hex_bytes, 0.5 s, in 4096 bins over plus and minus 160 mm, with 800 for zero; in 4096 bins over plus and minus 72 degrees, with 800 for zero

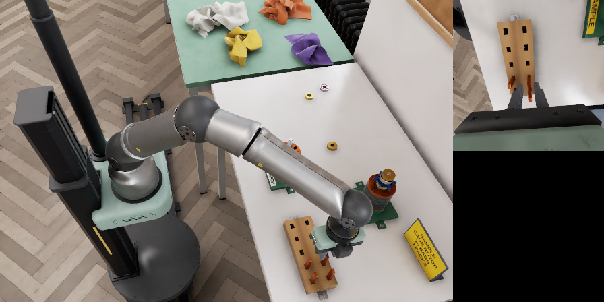R 252 874 358, 0 100 0, 98 0 21, 22. Base. Camera 976, 0 79 61, 100 0 0

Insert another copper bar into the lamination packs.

80581A8C5800800800CCA800800800
